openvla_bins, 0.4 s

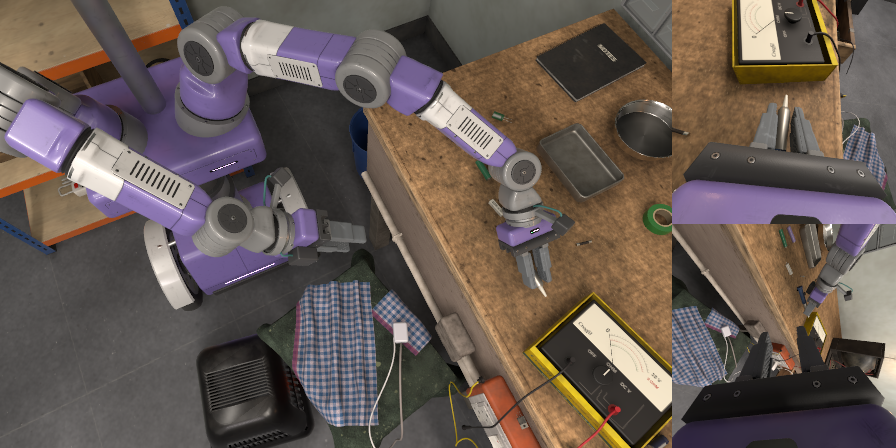R 23 25 800, 81 9 58, 57 -35 -75, 36. L 380 101 910, 31 89 33, -92 37 -12, 22. Camera 943, -4 -39 -92

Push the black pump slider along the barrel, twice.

128 128 128 128 128 128 98 136 137 145 128 128 128 0
